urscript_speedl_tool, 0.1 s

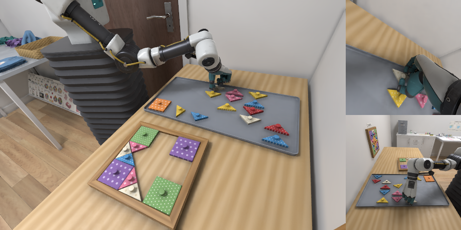R 156 425 664, 0 100 0, 70 0 72, 10, tips 18 29 106, 17 65 108, 6 43 74, -10 40 66, -22 39 59. Base. Camera 440, -7 65 76, 99 11 0

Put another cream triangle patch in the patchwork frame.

speedl(in_tool([-0.002, 0.002, 0.005, 0.00, 0.00, 0.00]), a=5)
rq_move(226)
set_thumb([0.000, 0.000, 0.000])
set_index([0.000, 0.000, 0.000])
set_middle([0.000, 0.000, 0.000])
set_ring([0.000, 0.000, 0.000])
set_little([0.000, 0.000, 0.000])
set_base([0.000, 0.000, 0.00])
